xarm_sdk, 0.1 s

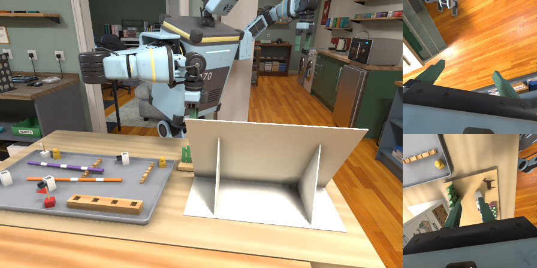R 314 -338 1011, 0 0 -100, -56 83 0, 39. L 347 431 1230, 0 0 -100, 0 100 0, 110. Base. Camera 918 -953 1339, -62 67 -40, 73 68 1
right.set_servo_cartesian([314.0, -337.6, 1011.3, -179.9, 0.0, -145.8])
right.set_gripper_position(303)
left.set_servo_cartesian([347.1, 430.6, 1229.7, -179.9, -0.1, -180.0])
left.set_gripper_position(850)
base.move(0.0, 0.0, 0.0)

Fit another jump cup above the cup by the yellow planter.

right.set_servo_cartesian([292.8, -397.7, 1011.3, -179.9, 0.0, -147.8])
left.set_servo_cartesian([346.6, 430.0, 1230.1, -180.0, 0.0, -180.0])
